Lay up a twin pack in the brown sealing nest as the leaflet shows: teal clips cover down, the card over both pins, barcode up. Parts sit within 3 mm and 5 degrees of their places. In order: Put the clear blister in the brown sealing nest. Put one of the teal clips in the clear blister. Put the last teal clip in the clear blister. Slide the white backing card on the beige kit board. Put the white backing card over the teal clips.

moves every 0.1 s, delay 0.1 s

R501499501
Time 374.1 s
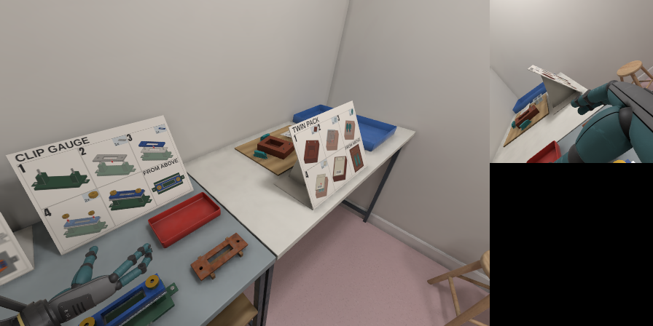C534 R442591311497517599600501502080t513490603i518589604m503590605e493572253 E500534

R501498501
R501494501e500495500
R501488501e500489500
R501481501e500481500
R501475501e500476500
R501469501e500473500
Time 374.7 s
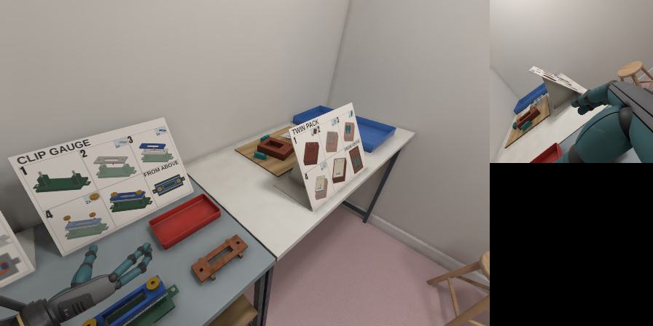C534 R442590311497517599600501502080t513490603i518589604m503590605e493571253 E500534

R501467501e501472500
R501468501e500472500
R501469501e500472500
R501470501e500472500
R501472501e500472500
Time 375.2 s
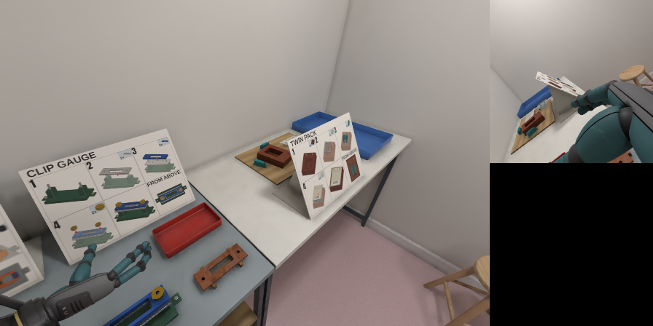C534 R442589311497517599600501502080t513490603i518589604m503590605e494571253 E500534

R501471501e500472500
R501473501e500472500
R501472501e500472500
R502472501e500472500
R502472501e500473500
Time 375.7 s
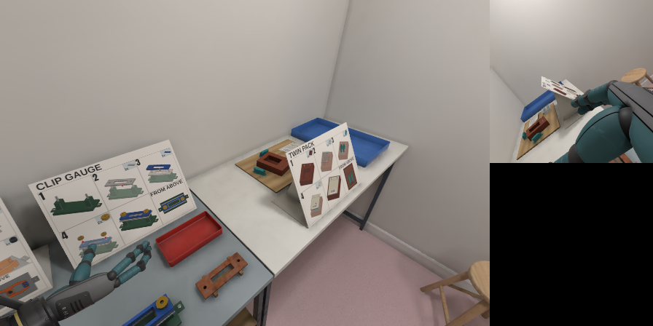C534 R442589311497517599600501502080t513490603i518589604m503590605e494571253 E500534

R502472501e500474500
R501474500e499475500
R501474501e499474500
R501474501e499473500
R501472501e499472500
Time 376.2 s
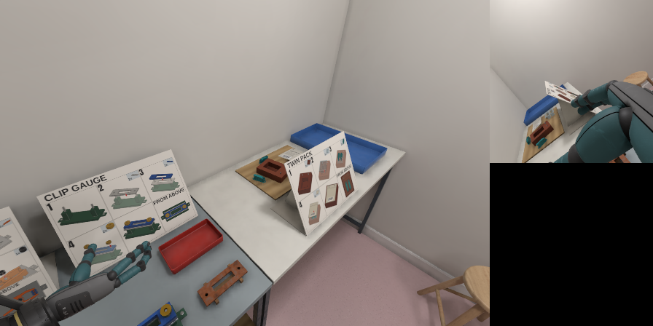C534 R442589311497517599600501502080t513490603i518589604m503590605e494571253 E500534

R501471501e500472500
R501473501e499473500
R501478501e499474500
R501485501e499480500
R501491501
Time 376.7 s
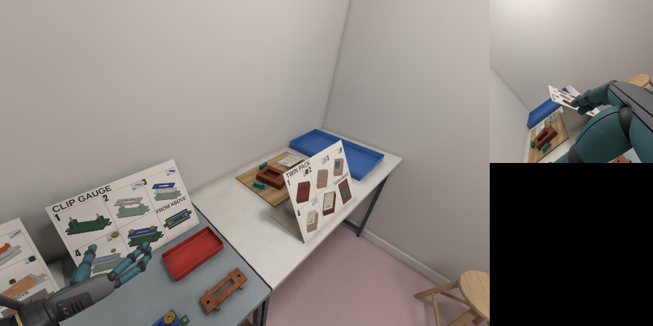C534 R442590311497517599600501502080t513490603i518589604m503590605e493571253 E500534

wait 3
R502499501
hold
hold
E496509
E487532
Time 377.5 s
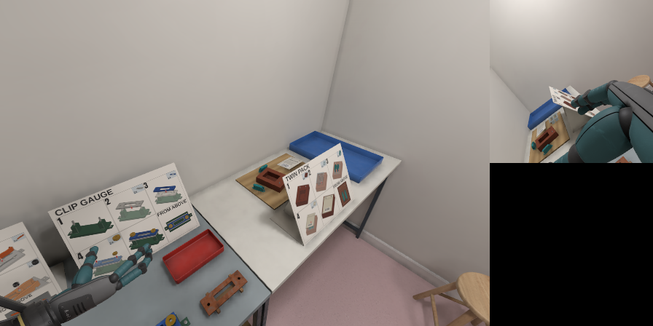C534 R442591311497517599600501502080t513490603i518589604m503590605e494572253 E500534

E474561
E465583
E464585
E473564
hold
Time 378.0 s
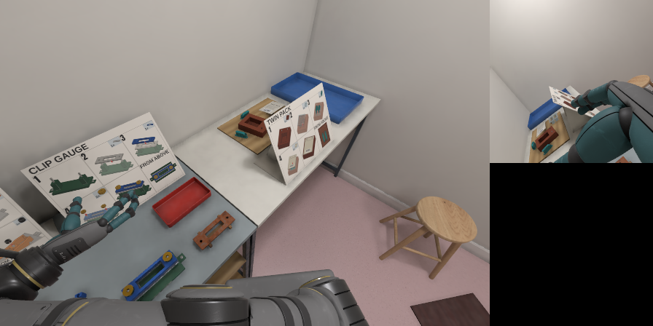C552 R432585306484517597599501516080t513490603i518589604m503590605e490566256 E492552

hold
hold
hold
hold
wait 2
B501497502
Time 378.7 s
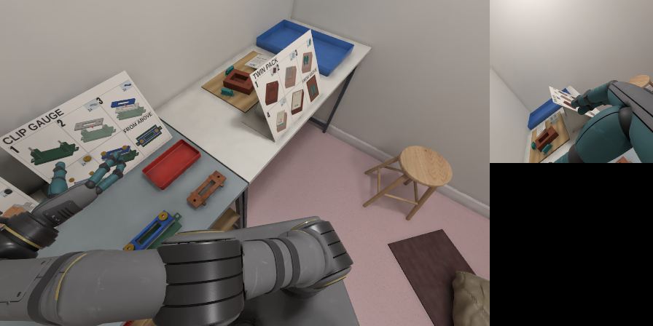C557 R429583305481517597598501519080t513490603i518589604m503590605e489564257 E490557

B504492506
B507485511
B510478517
B514470523
B517464528
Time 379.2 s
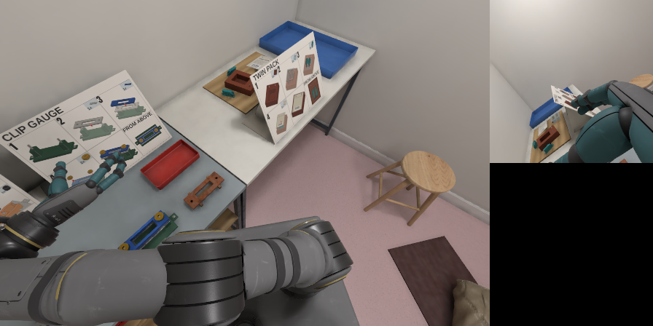C557 R429583305481516597598501519080t513490603i518589604m503590605e490564257 E490557

B520458532
B523452536
B526447541
B528443544
B530439547
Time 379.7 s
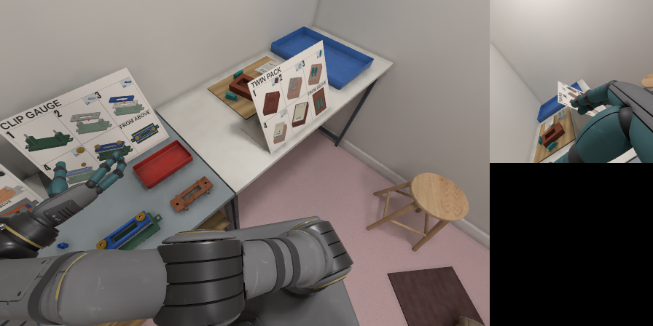C557 R429583305481516597598501519080t513490603i518589604m503590605e490564257 E490557

B532435550
B534433552
B535431554
B536430554
B536429555
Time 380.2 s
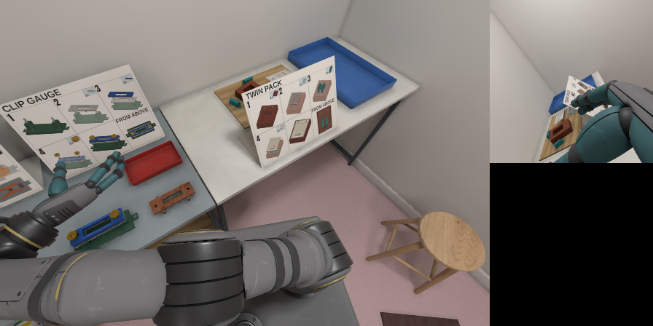C557 R429583305481516597598501519080t513490603i518589604m503590605e489564257 E490557

B535430554
B534431553
B533434552
B532436550
B531439547
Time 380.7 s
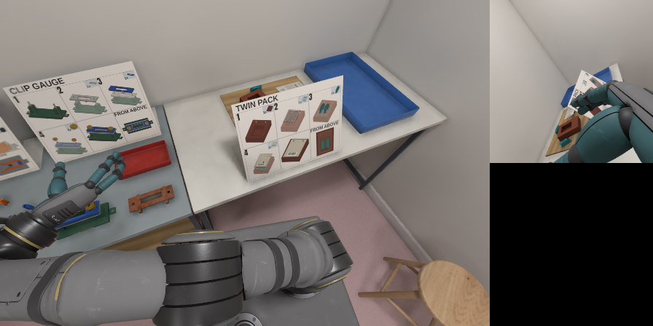C557 R429583304481516597598501519080t513490603i518589604m503590605e489564257 E490557

B529443544
B526447541
B523453537
B520458532
B517465527
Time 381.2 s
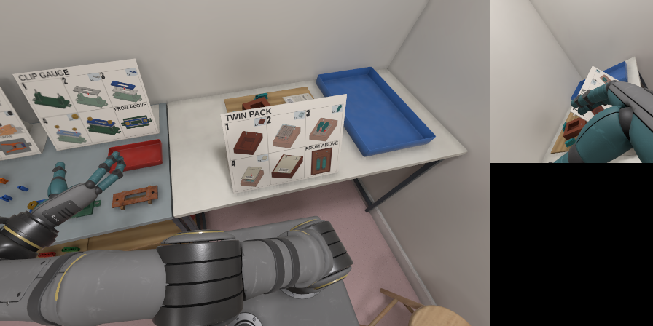C557 R429583304481516597598501519080t513490603i518589604m503590605e489564257 E490557

B513471522
B510478517
B507485511
B504492506
B503494502
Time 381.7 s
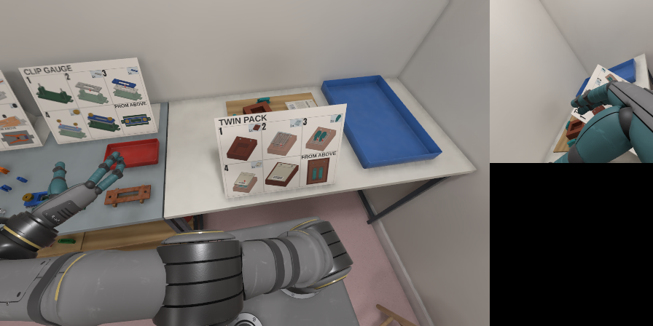C557 R429583304481517597598501519080t513490603i518589604m503590605e489564256 E490557

B508488500
B515477500
B523465500
B529456500
B534449500
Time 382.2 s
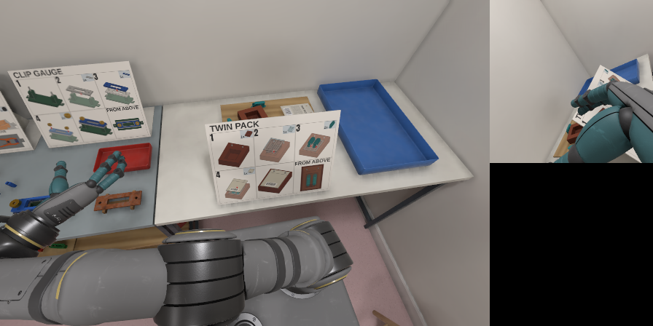C557 R430583305481516597598501519080t513490603i518589604m503590605e490564257 E490557

B537445500
B538443500
B538444500
B535448500
B531454500
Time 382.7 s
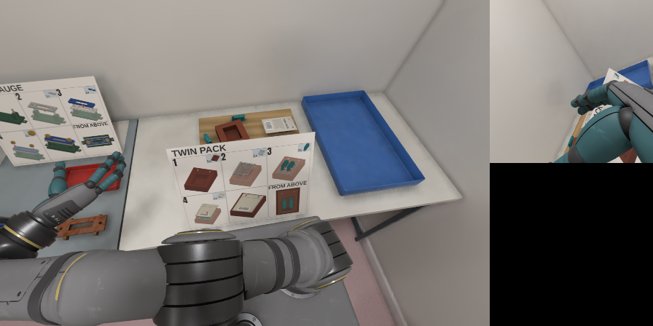C557 R429583304481517597598501519080t513490603i518589604m503590605e489564256 E490557

B525463500
B518473500
B510485500
hold
hold
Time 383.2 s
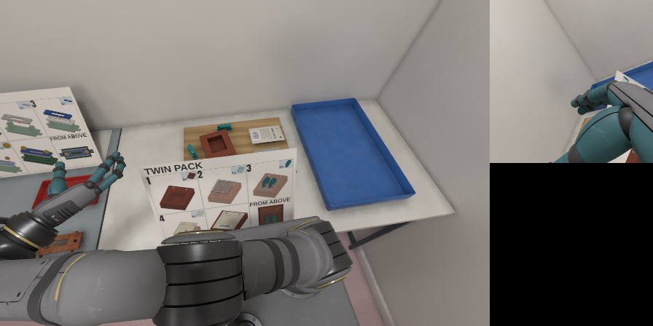C557 R429583304481517597598501519080t513490603i518589604m503590605e489564256 E490557

hold
hold
hold
B502501498
B508503495
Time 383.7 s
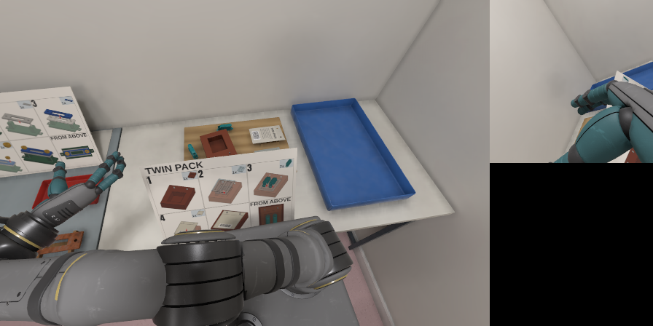C557 R429583305481516597598501519080t513490603i518589604m503590605e489564257 E490557

B511504492
B509503494
hold
hold
hold
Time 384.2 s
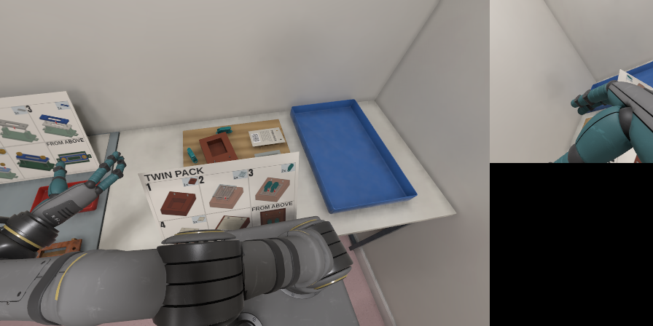C557 R429583305481516597598501519080t513490603i518589604m503590605e489564257 E490557

hold
hold
hold
hold
R505506514497504499500t500505501i500495501m500495500
R509513528494507498500t500510501i500490501m500489500
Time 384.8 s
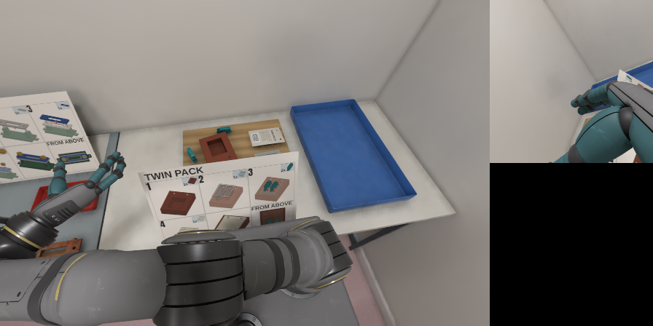C557 R429583305481517597598501519080t513491604i518588605m503589605e489564257 E490557

R516522545489513498500t500511501i500488501m500488500
R522527556486516497500t500513500i500488500m500488500
R529531563483519498500t500512500i500489500m500488500
R535533566482520498500t500511500i500489500m500488500
R541534565480522500500t500513500i500489500m500488500
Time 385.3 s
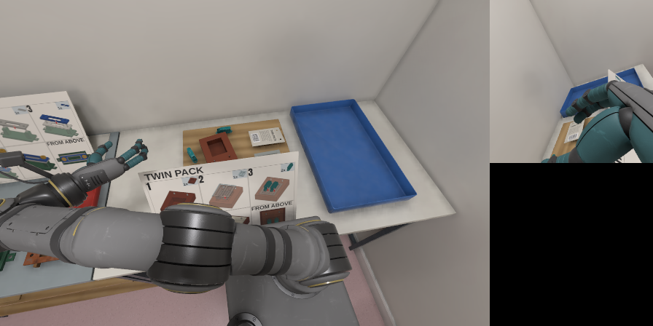C557 R439595327504535593600499496048t513509605i518569606m503570605e486566268 E490557

R545534563480522500500t500512500i500488500m500488500
R550535560479523502500t500510500i500487500m500488500
R554535556479524503500t500510500i500494500m500495500e501508540
R558535552479525505500t500503500i500494500m500494500e504508540
R561536547479525506500t500504500
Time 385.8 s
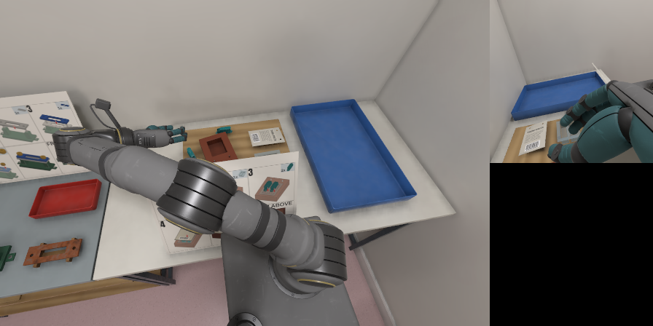C557 R460611350531561573593495464020t513523605i518555606m503556605e486569284 E490557

R564537542479526508500t500503499i500495499m500498499
R567539537479527510500t501514496i500490497m500495498
R569541532480528512500t500502500i500501500m500499500
R570543527480529514500i500503501e533508553
R570545521481529515500i500505501e544508556
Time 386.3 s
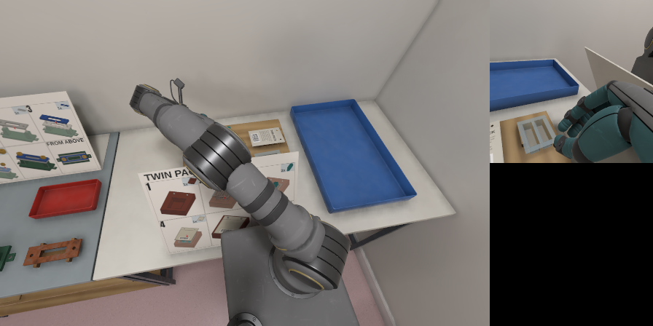C557 R488628364543583537574492433010t513529604i518551605m503552605e493572303 E490557

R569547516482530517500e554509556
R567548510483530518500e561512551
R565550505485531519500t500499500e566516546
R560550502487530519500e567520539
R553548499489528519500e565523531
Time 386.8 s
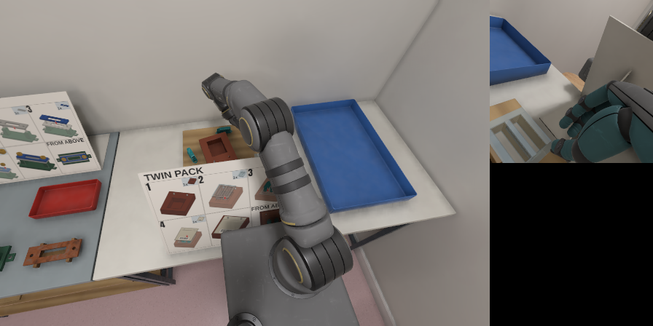C557 R514649367528596499541487410014t513526605i518553605m503552605e517578324 E490557

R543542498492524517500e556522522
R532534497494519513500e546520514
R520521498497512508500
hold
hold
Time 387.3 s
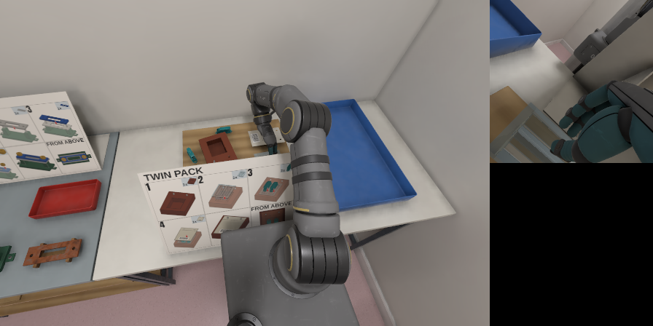C557 R526662366509599486520484403014t513526605i518553605m503552605e534585331 E490557

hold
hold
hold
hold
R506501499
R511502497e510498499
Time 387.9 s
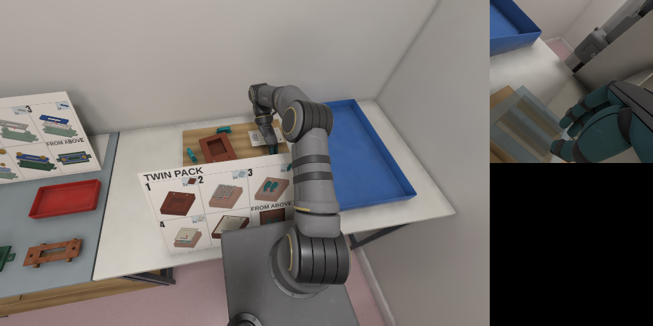C557 R526662366509599486520485403014t513526605i518553605m503552605e534585331 E490557

R517505496e516499499
R517508495e519502500
R513513495e517506502
R508517496e515510503
R504518497e511512504
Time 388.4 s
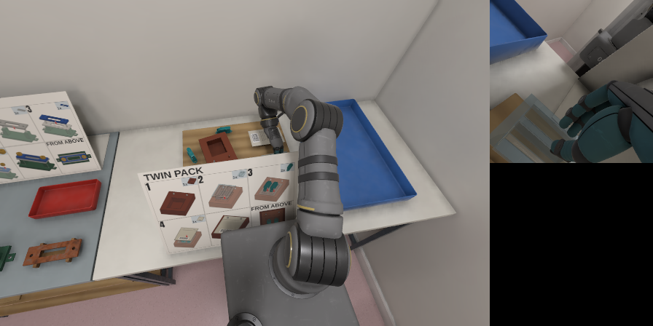C557 R532665364509599486520484403014t513526605i518553605m503552605e541586331 E490557

R502518497e507512504
R502515498e505510503
R501512498
R501507499
hold
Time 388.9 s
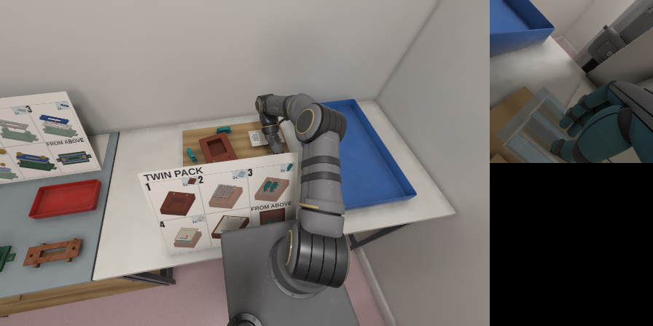C557 R532672363509599486520484403014t513526605i518553605m503552605e543590332 E490557

hold
hold
Rt500503500i500498500m500497500
Rt500505500i500496500m500495500
Rt500505500i500496500m500495500
Ri500495500
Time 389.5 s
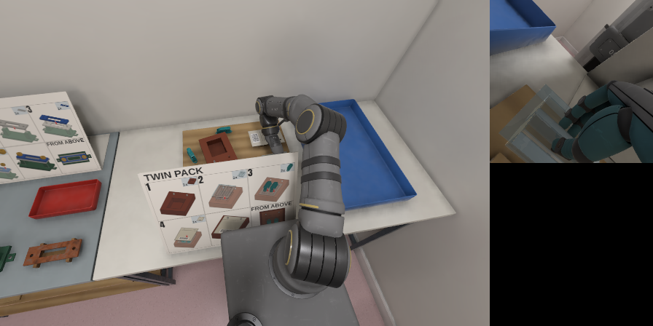C557 R532673363509599486520485403009t513528605i518550605m503550606e543590332 E490557

Rt500503499i500499500m500499499
Rt501507498i500497499m500497499
R500499500t501510497i499496498m500497498
R500490500t501509497
R499479500500499500500t501509497i500495498m500495498
R495464502500494500500i500494498
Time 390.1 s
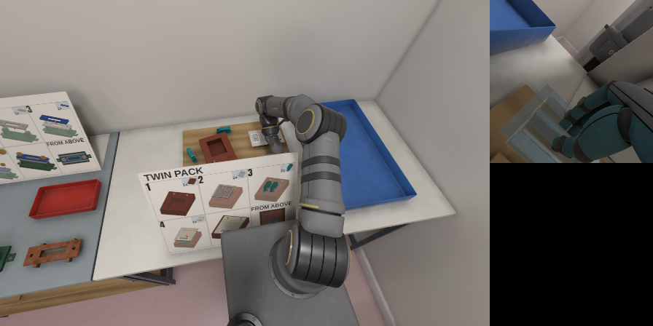C557 R532671363509599486520485403007t513529605i517550605m503549605e543588331 E490557

R487456503501487500500
R473460507501477500500
R460472510502469499500
R453486512503463499500
R453494512504461499500
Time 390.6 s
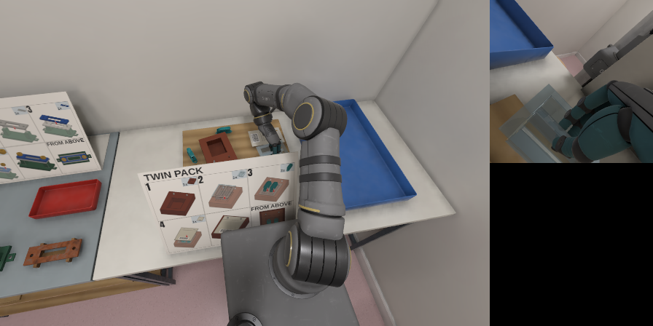C557 R523657366512599491545486412007t513529605i518549605m503548605e535582329 E490557

R456498511504461500500
R458499511504461501500
R459499511504460501500
R460499511503460501500
R460499510503460502500
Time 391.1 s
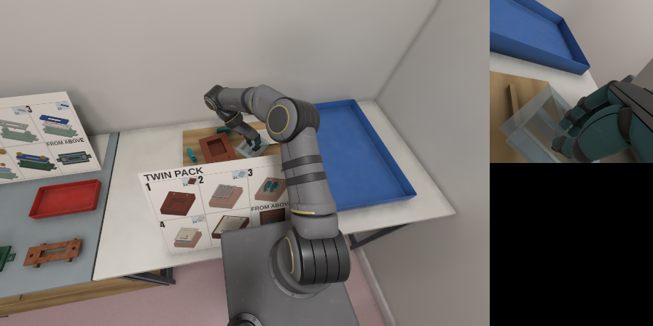C557 R505656371513599504585490449007t513529605i518549605m503548605e523580327 E490557

R460499511503461502500
R459499511504461503500t499509498m501497499
R457499512503461503500
R455501513503462503500
R456503513502465503500
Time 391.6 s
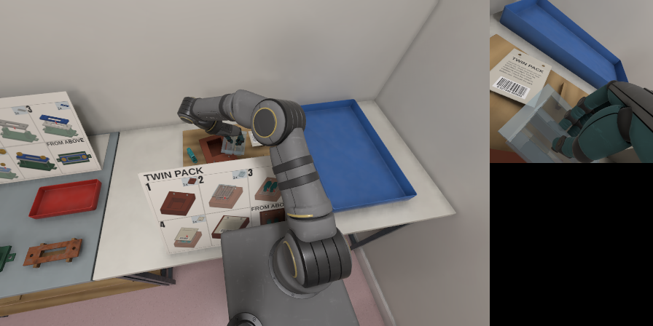C557 R488656376505599513600494503007t512529605i518549605m504549606e516578324 E490557

R461508511502472503500
R469512509501479502500
R481511506
hold
hold
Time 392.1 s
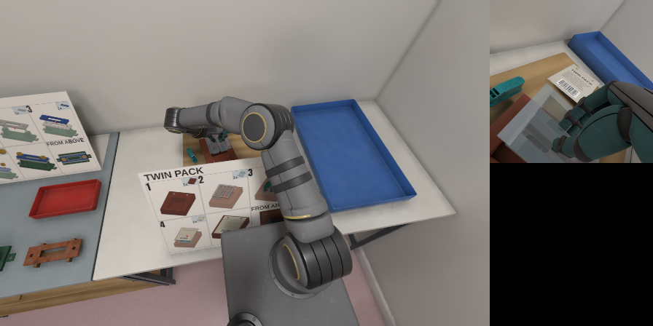C557 R474660380498599515593496536007t512529605i518549605m504549606e512581324 E490557

hold
hold
Rt501510497i500496499
hold
R502499501
hold
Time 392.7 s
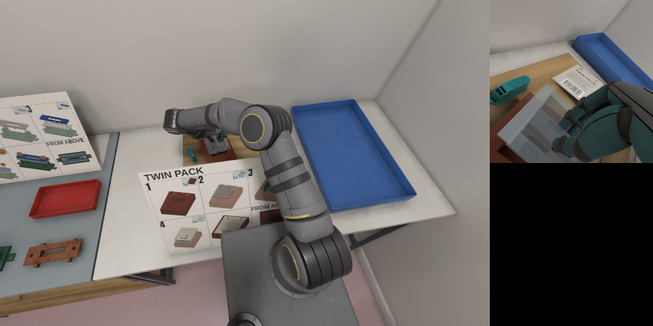C557 R473660380498599515593496536007t512529605i518549605m504549606e512581324 E490557

hold
hold
R501499500
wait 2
R501501500500499503500
R502502501499498506500
R502503501499497508500
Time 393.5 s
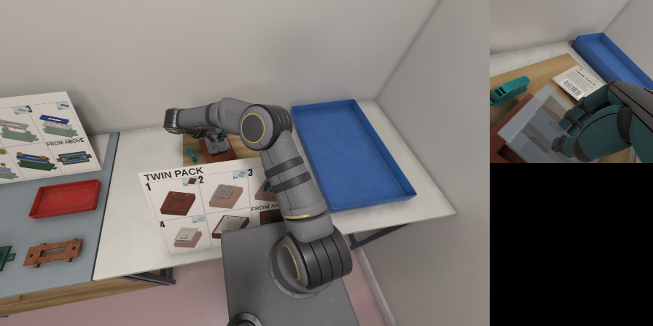C557 R474660380497599516593498536007t513529605i518549605m504549606e513580324 E490557

R502503501499498508500
R502506501499498506500
R502508501
R504507499
R505505498
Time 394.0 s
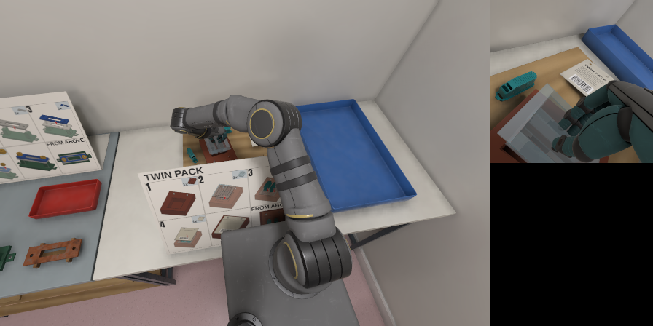C557 R474662381488598514592506539007t513529605i518549605m504549606e516579325 E490557

R504502499499500498500
R502502500499500496500
R499503501498500494500
R498505501498500493500
R497506501497500492500
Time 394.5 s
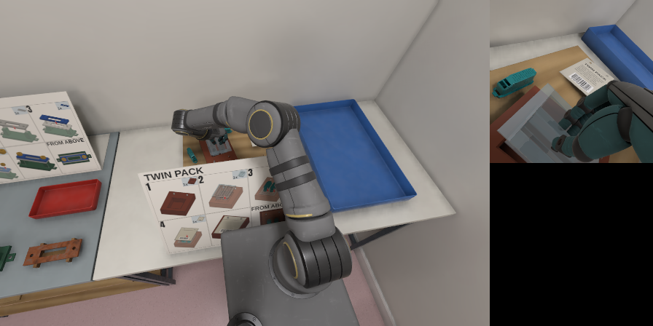C557 R475664380492599512592503539007t513529605i518549605m504549606e514582325 E490557

R497507501497500492500
R497508501498500493500
R498510501499500495500
R499513501499500497500
R500515501
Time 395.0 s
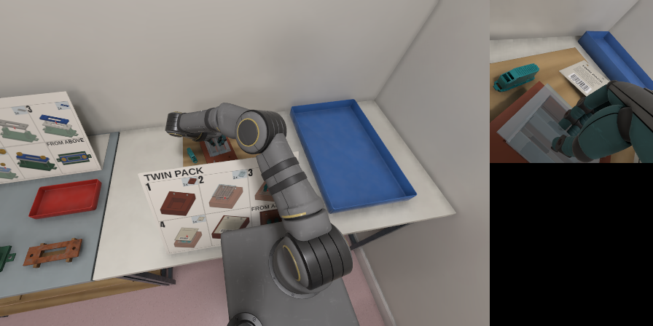C557 R473667381502600509592495539007t513529605i518549605m504549606e509588326 E490557

R500512501
hold
hold
hold
hold
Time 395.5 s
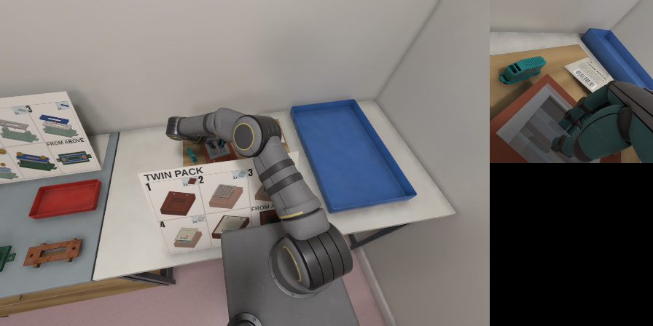C557 R473671381503600509592494539007t513529605i518549605m504549606e508590326 E490557

Rt500505498i500498499m500498499
Rt499500500i500499500m500499500
Rt500499500i500501500m500501500
Rt500499500i500502500m500502500
Rt500498500i500503500m500503500
hold
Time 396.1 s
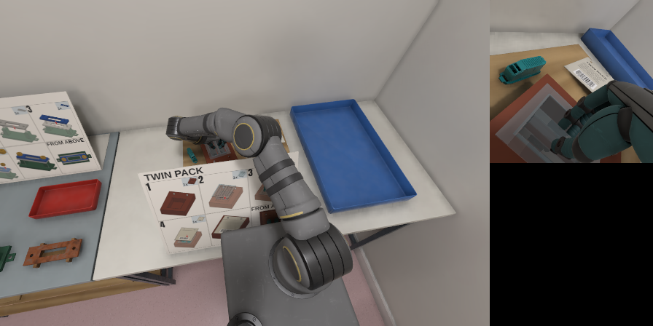C557 R473671381502600509592494539011t513527605i518550605m504550606e508590326 E490557

Ri500501500
hold
R501494500t500501500
R501485500500499500500t500501499m500500499
R501476502499494500500
R502471506498485499500
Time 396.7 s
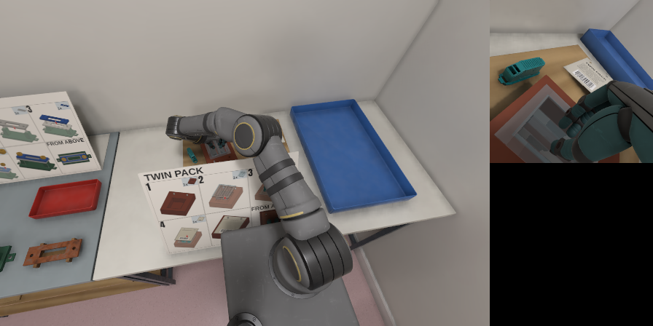C557 R473669381502600509592494539013t513526605i518552605m504552605e509588326 E490557

R502473512496475498500
R503478520494468498500
R503485525493464497500
R504491528494462496500
R504494527495461495500
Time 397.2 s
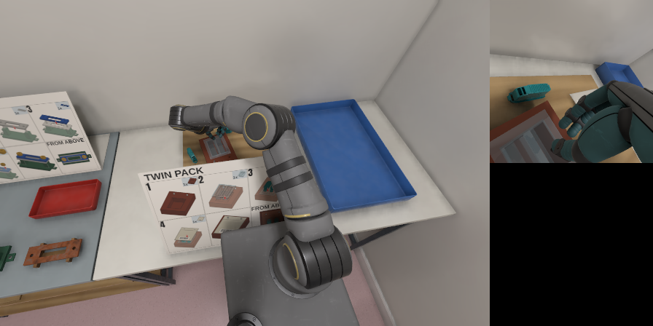C557 R474660387503600502570496571013t513527604i518552605m504552605e516580325 E490557

R504497527495461495500
R504499527495461495500
R504501528496461494500
R504504528497463494500
R504507527498465494500
